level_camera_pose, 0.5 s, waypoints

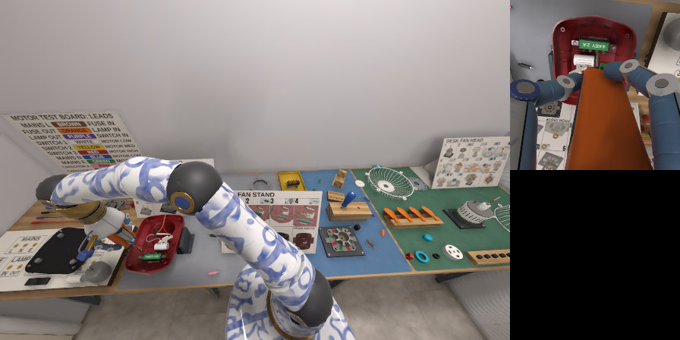R -419 550 233, 2 100 0, -93 2 37, 35, tips 0 -21 145, 27 3 145, -22 18 144. Base. Head -15 45. Camera 1612, 0 71 71, 100 0 0
R395637308502600500407502537035t500500500i500500500m500500500 B500500500 E500500

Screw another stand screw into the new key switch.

R385642308501600501411501545021t500523488i464487478m526486485 E501500
